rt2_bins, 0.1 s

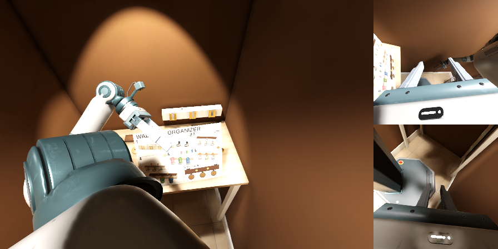R 188 -175 701, 18 56 -81, 98 -17 10, 30. L 278 343 1220, 24 -87 -43, -52 -49 70, 83. Base. Head 48 46. Camera 104 61 1650, 46 52 -72, 75 -66 0

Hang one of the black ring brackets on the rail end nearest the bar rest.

0 128 128 128 128 128 128 195 120 141 115 135 129 145 90 128 128 128 128 128
